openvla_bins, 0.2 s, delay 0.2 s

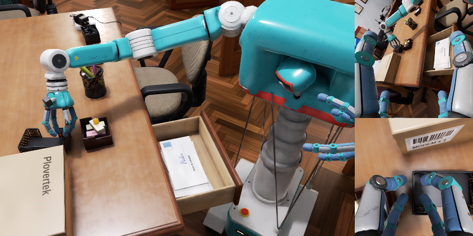R -356 41 982, 1 98 22, -72 -15 67, 32, tips 0 -23 123, 22 0 123, 0 23 123, -22 0 123. L 305 23 668, -72 -18 67, 66 -48 58, 126, tips 0 73 123, 73 0 123, 0 -73 123, -73 0 123. Camera 1557, 0 -73 -68

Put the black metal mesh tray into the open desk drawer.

128 136 135 128 128 128 68 128 128 128 128 128 128 128 128 128 128 128 128 128 128 128 128 128 128 255 128 128 128 128 128 128 128 128 128 128 128 128
